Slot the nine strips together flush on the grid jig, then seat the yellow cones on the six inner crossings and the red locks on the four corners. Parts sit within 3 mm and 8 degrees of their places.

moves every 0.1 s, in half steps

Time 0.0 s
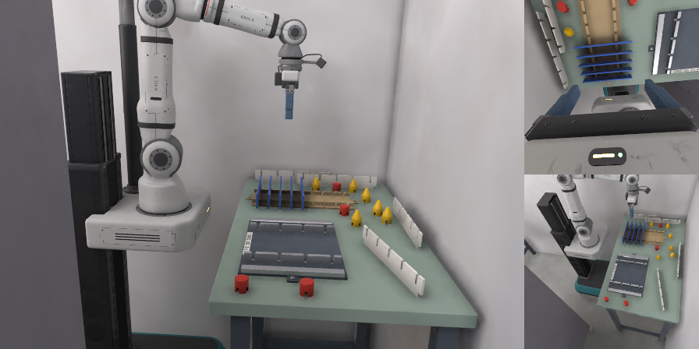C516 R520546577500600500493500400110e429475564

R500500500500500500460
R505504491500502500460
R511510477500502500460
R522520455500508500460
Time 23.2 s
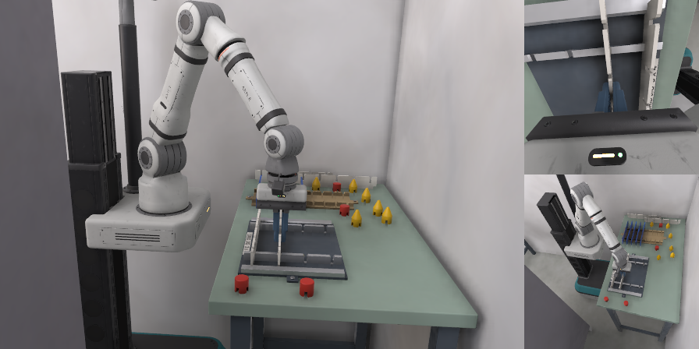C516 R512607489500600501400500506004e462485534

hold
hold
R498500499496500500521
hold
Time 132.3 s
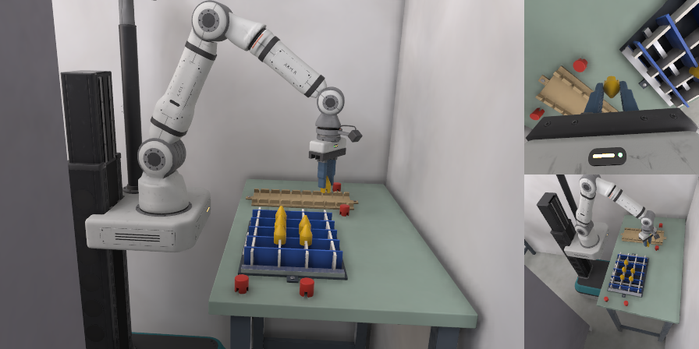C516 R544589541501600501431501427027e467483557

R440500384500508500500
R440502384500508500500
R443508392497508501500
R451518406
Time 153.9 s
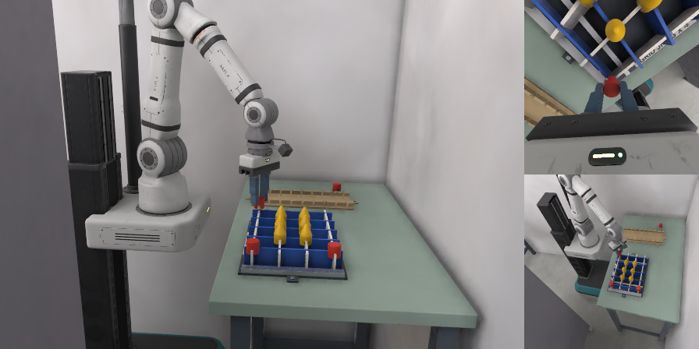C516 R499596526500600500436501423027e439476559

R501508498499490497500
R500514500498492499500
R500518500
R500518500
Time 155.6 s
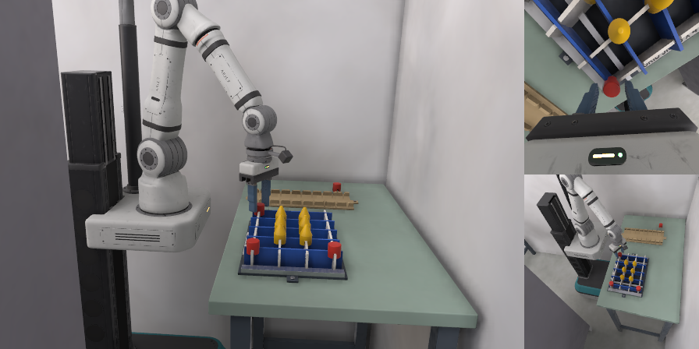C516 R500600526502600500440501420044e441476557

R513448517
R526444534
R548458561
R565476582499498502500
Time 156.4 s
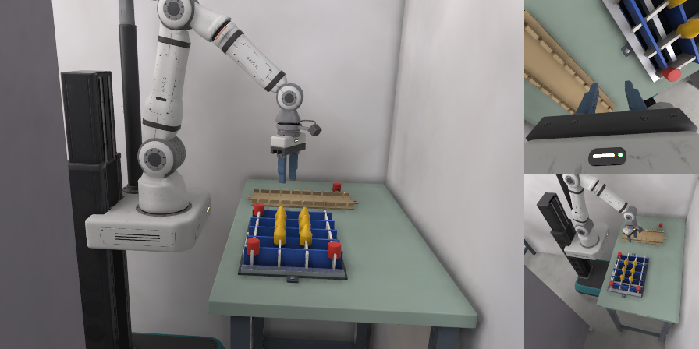C516 R519588551501600499441500419044e445476562

R583500604503496499500
R583500604
R583502604
R581502603500498500500
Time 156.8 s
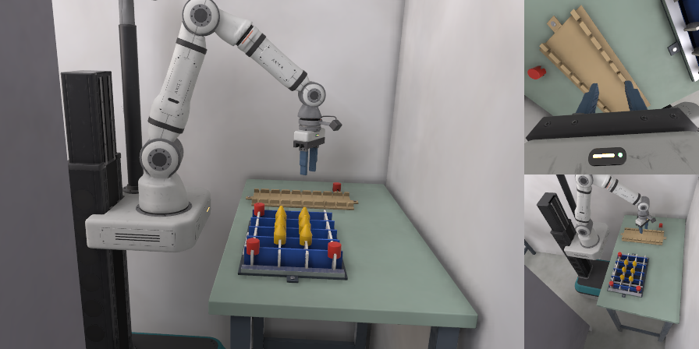C516 R536588573501600500443500418044e460480567

R583502604
R583502604503498499500
R580506600503498499500
R576514596
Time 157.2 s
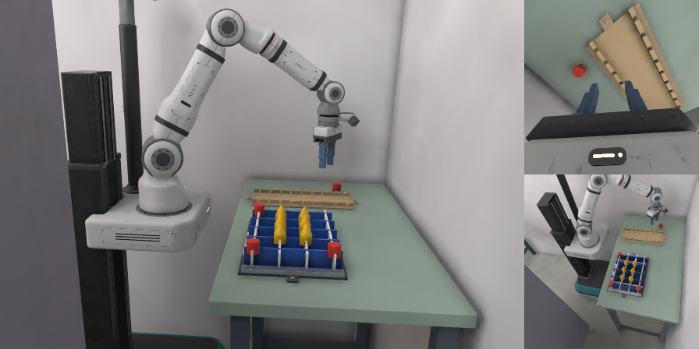C516 R555588597500600500444500417044e475487576

R561534578
R542550555502498501500
R523550528
R510540511
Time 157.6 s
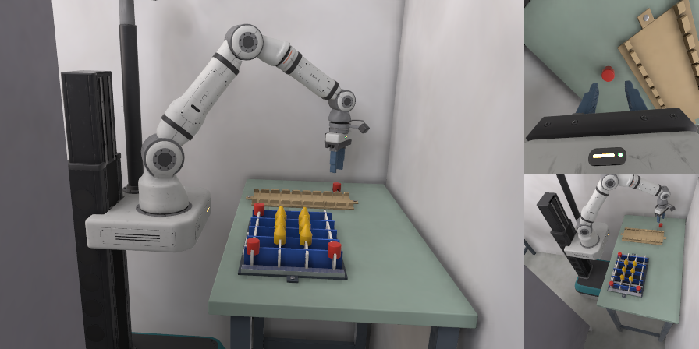C516 R564595609499600500445500417044e486495583

R503522502
hold
hold
hold
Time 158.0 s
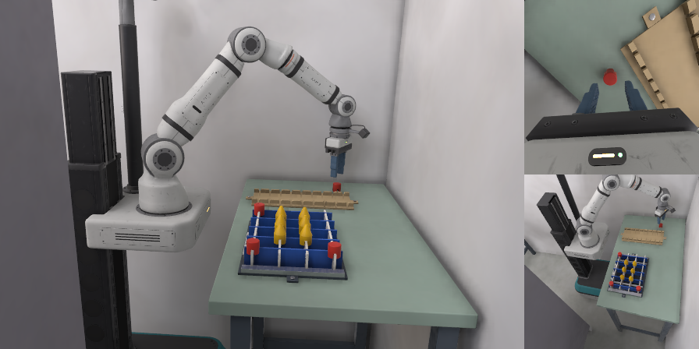C516 R565599609500600501445500417044e488497584

R502520501
R503542502
R503552502
R502546501
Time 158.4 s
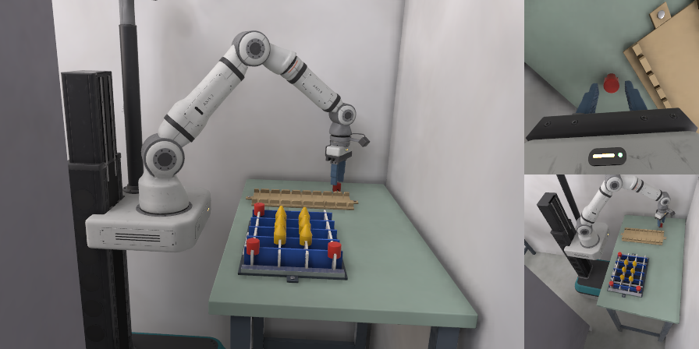C516 R565607610500600501445500417044e491499585

R500528500
hold
hold
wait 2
R500500500500500500460
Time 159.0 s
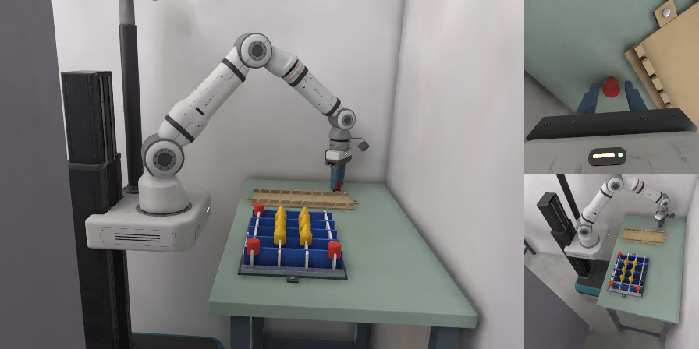C516 R565610610500600501445500417044e492501585

R500498500500500500460
R500498500500500500460
R500500500500500500460
R500500500
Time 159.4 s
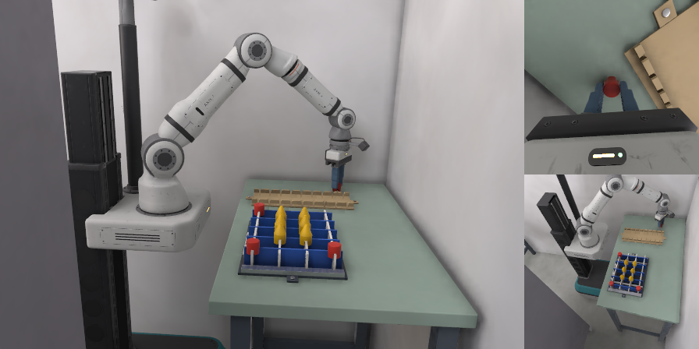C516 R565610610500600501445500417027e492500585

hold
R500498500
R498482499
R499462495
R494438475501502498500
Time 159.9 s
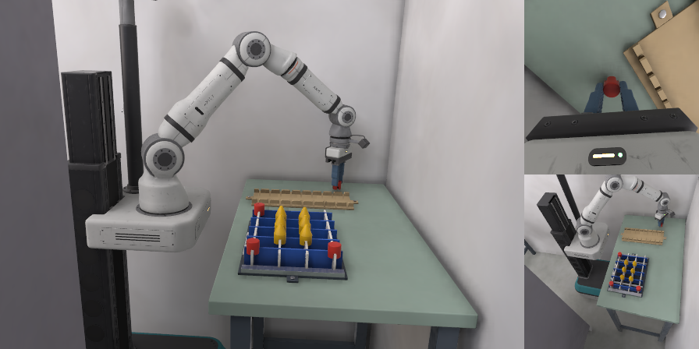C516 R565606609500600501445500417027e490499585

R487426451500504500500
R477430417500506500500
R471446391500508500500
R467464374499508502500
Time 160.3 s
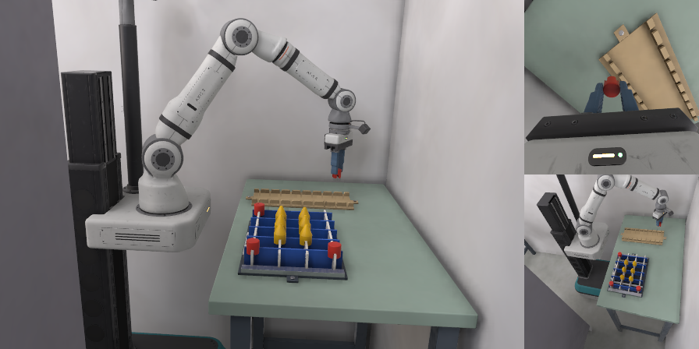C516 R562594597501600501442501418027e481491576

R465476370499508502500
R463488369497508501500
R464494368498508499500
R465498366500508500500
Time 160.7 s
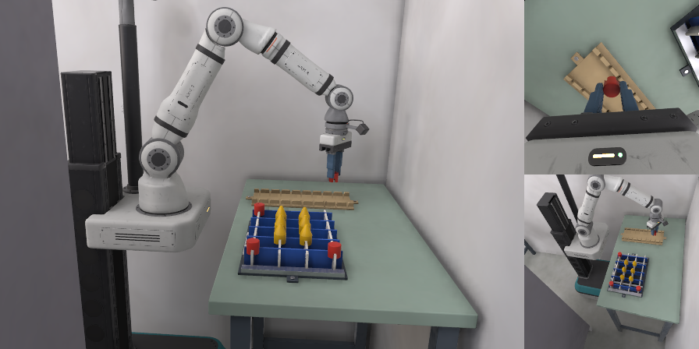C516 R554589566501600501437501422027e473485565

R467500367499508502500
R464502368497508501500
R465504370497506501500
R468512381499506502500
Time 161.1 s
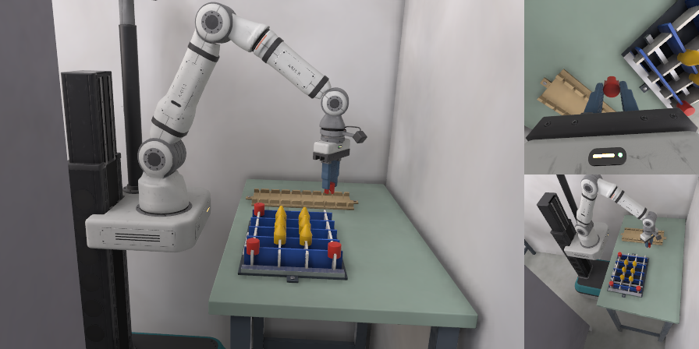C516 R547590539501600501433501426027e469484555

R475522400
R483528434
R490528466498500499500
R495520488
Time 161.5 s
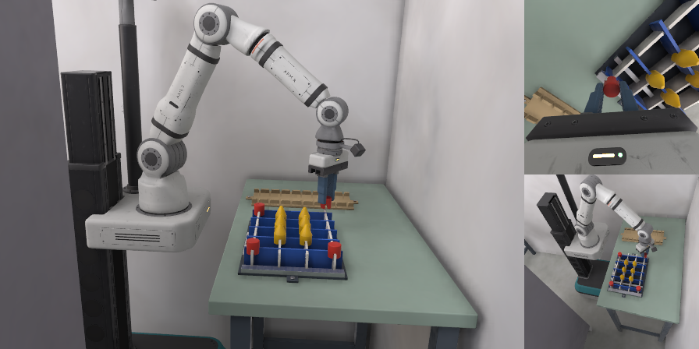C516 R543595524500600501432501427027e470485549

hold
hold
hold
hold
R502502501502498501500
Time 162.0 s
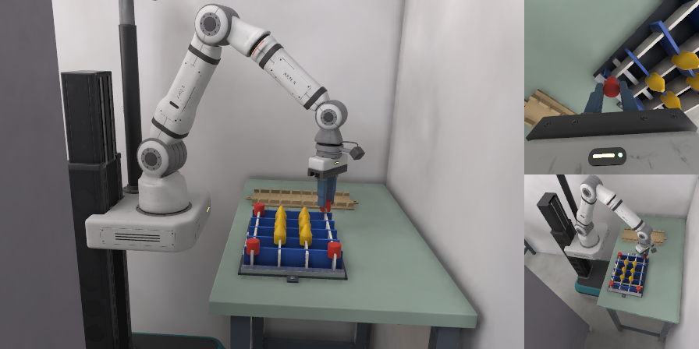C516 R543596523500600501431501427027e471485549

R503508499503496502500
R503514499
R500516500
R497516501
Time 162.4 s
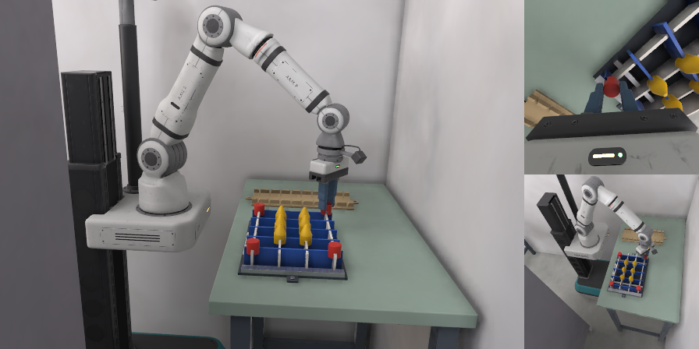C516 R543598523499600502433501426027e472487548

R500516500
R500510500
hold
hold
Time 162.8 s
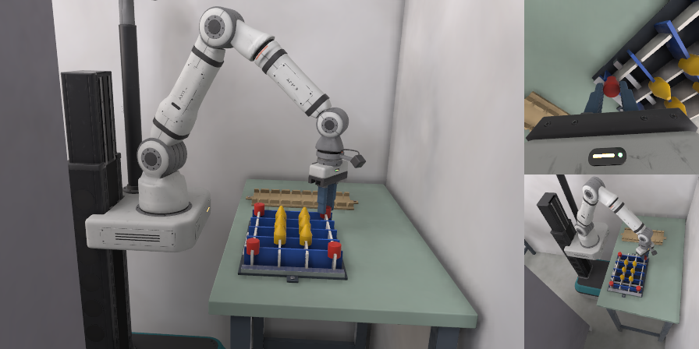C516 R543600523499600502433501426027e473487548

hold
R500500500500500500517
hold
hold
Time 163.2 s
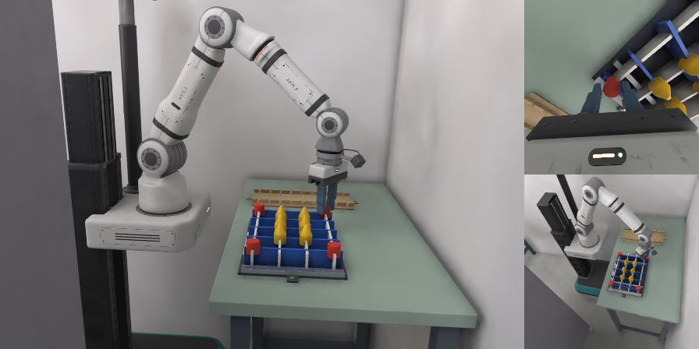C516 R543600523499600502433501426038e473487548

hold
R500498500
R500486500
R500468500
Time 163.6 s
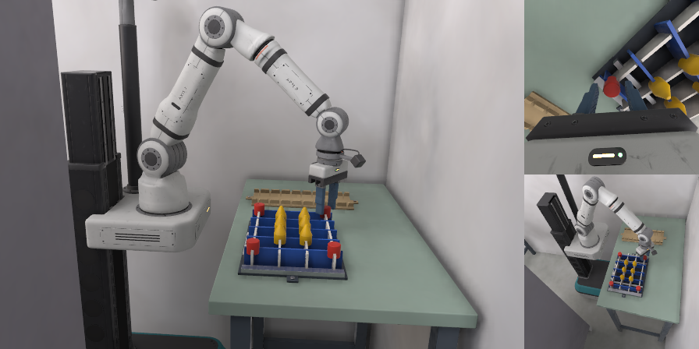C516 R543599523499600502433501426044e473487548

R501442498
R501422498
R503402499498500499500
R504390500
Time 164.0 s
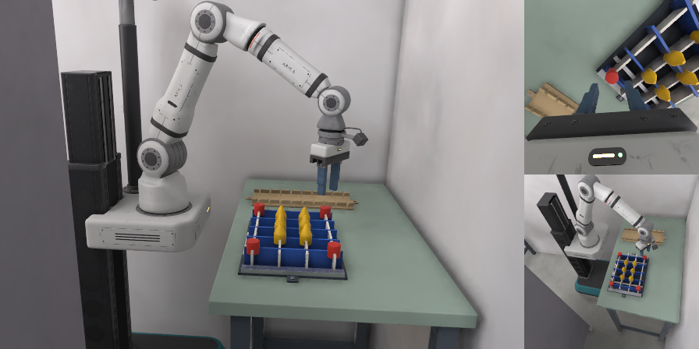C516 R543584523500600502433501426044e466483550

R507392500
R511406497498500499500
R517430498
R522456499
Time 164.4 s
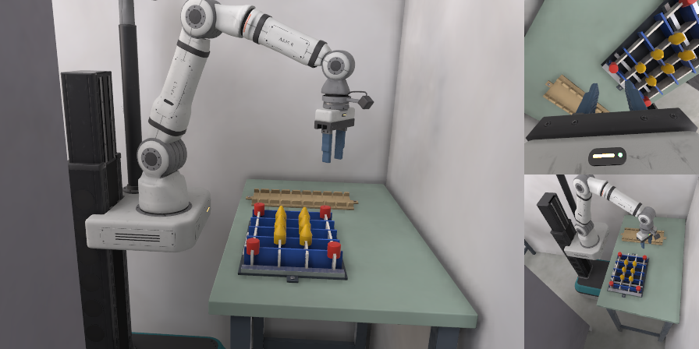C516 R545564523501600500433501426044e461481553

R527482497
R527500497
R516504500
hold
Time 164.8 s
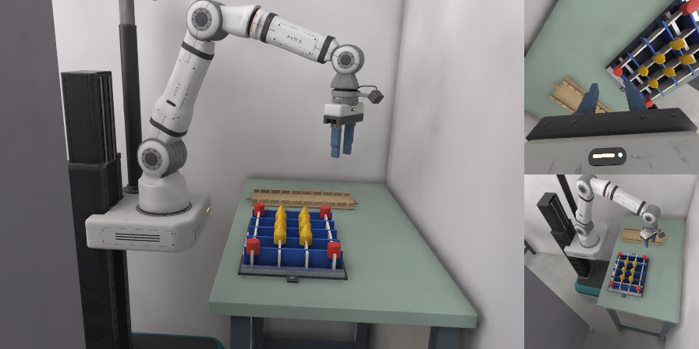C516 R550562523500600500433500426044e465483552

hold
hold
hold
hold
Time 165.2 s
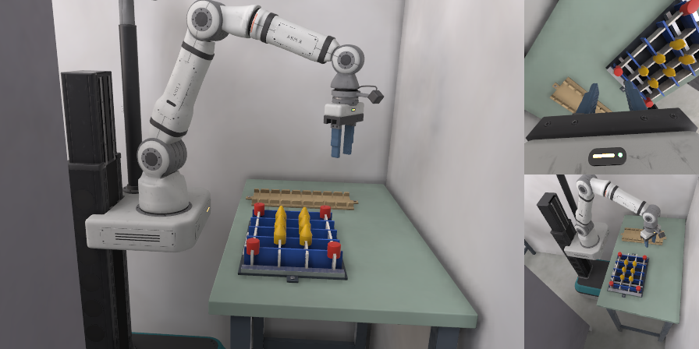C516 R550562523500600500433501426044e465483552

hold
hold
hold
hold
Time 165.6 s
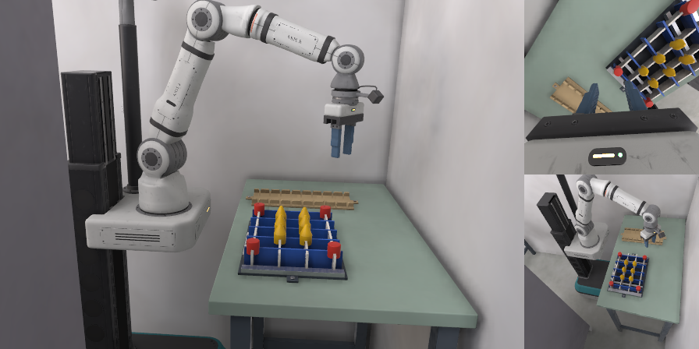C516 R550562523500600500433501426044e465483552

done
